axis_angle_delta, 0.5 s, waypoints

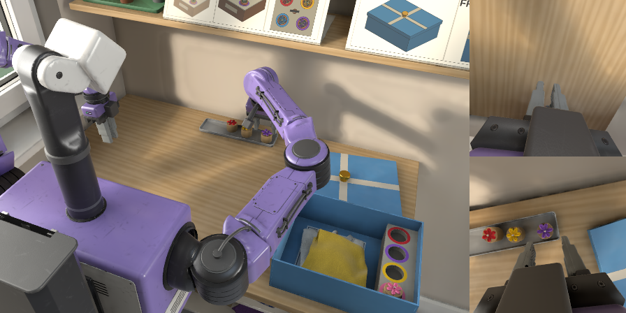R 696 -131 81, 37 0 -93, 0 -100 0, 48. L 439 257 112, 1 -9 -100, -100 0 -1, 16. Base. Camera -329 -423 841, 72 28 -64, 37 -93 1

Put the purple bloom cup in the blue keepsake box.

right position: 3.0 0.4 -4.5; rotation: 0.16 -0.98 -0.15 0.3
left position: 0.0 0.0 0.0
base: 0.0 0.0 0.0
